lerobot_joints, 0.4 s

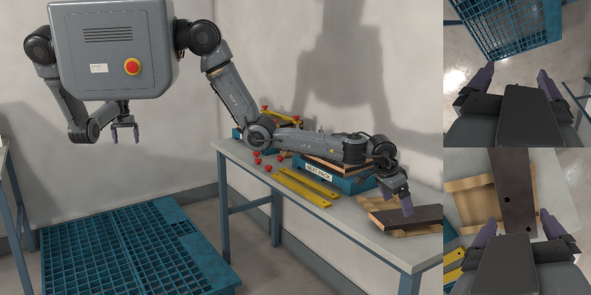R joints -3 24 110 67 -18 -70 -14, -56 -832 934, 8 -37 -93, -98 -21 0, 94. L joints 17 -1 -5 86 3 -102 2, 525 214 977, 0 0 -100, 0 -100 0, 94. Torso joints 612. Base. Camera -1071 -361 1501, 94 7 -34, 6 -100 -5
{"right_j1.pos": -2.6, "right_j2.pos": 23.6, "right_j3.pos": 110.3, "right_j4.pos": 66.8, "right_j5.pos": -17.8, "right_j6.pos": -70.1, "right_j7.pos": -14.0, "right_grip.pos": 100, "left_j1.pos": 16.5, "left_j2.pos": -0.7, "left_j3.pos": -4.7, "left_j4.pos": 85.8, "left_j5.pos": 3.2, "left_j6.pos": -102.3, "left_j7.pos": 1.6, "left_grip.pos": 100, "t1.pos": 612.2, "forward.pos": 0.0, "left.pos": 0.0, "turn_left.pos": 0.0}

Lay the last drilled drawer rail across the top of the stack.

{"right_j1.pos": -5.6, "right_j2.pos": 32.1, "right_j3.pos": 108.0, "right_j4.pos": 49.1, "right_j5.pos": -13.7, "right_j6.pos": -59.1, "right_j7.pos": -14.6, "right_grip.pos": 100, "left_j1.pos": 16.5, "left_j2.pos": -0.7, "left_j3.pos": -4.7, "left_j4.pos": 85.8, "left_j5.pos": 3.2, "left_j6.pos": -102.3, "left_j7.pos": 1.6, "left_grip.pos": 100, "t1.pos": 612.2, "forward.pos": -0.1, "left.pos": -0.1, "turn_left.pos": 0.0}
